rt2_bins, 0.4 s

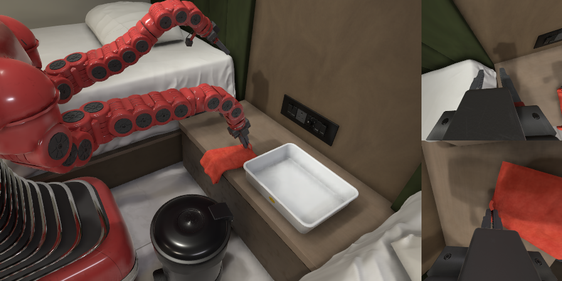R 797 -80 332, 42 0 -91, -91 0 -42, 3. L 858 200 637, 73 9 -68, -9 -97 -23, 36. Camera 186 -735 1043, 43 66 -62, 84 -54 2

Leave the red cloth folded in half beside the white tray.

0 162 129 130 128 113 129 255 128 128 128 128 128 128 140
